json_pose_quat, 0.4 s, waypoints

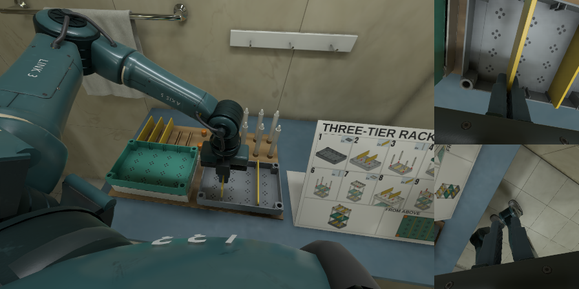R 330 -280 253, 1 1 -100, -43 -90 -1, 14. L 367 163 102, 0 0 -100, 35 -94 0, 3. Base. Head 29 47. Camera 99 38 553, 60 33 -73, 48 -88 0
{"right": {"position": [0.330, -0.280, 0.253], "rotation": [0.003, -0.975, 0.223, -0.004], "gripper": 0.014}, "left": {"position": [0.367, 0.163, 0.102], "rotation": [0.001, 0.984, 0.180, 0.001], "gripper": 0.003}, "base": [0.000, 0.000, 0.000], "head": [0.500, 0.819]}

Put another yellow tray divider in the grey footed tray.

{"right": {"position": [0.331, -0.280, 0.254]}, "left": {"position": [0.367, 0.163, 0.082], "rotation": [0.008, 0.984, 0.180, -0.001], "gripper": 0.001}, "head": [0.498, 0.819]}
